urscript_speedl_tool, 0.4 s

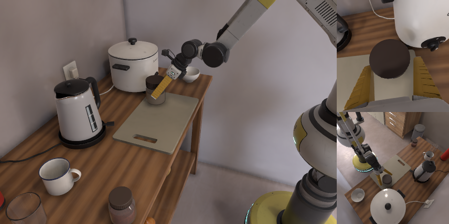R -46 573 992, -56 82 15, 27 1 96, 111. Camera 644, 0 57 82, 100 -1 0

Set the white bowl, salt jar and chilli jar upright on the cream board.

speedl(in_tool([-0.018, 0.031, -0.173, -0.04, -0.03, -0.03]), a=5)
rq_move(14)
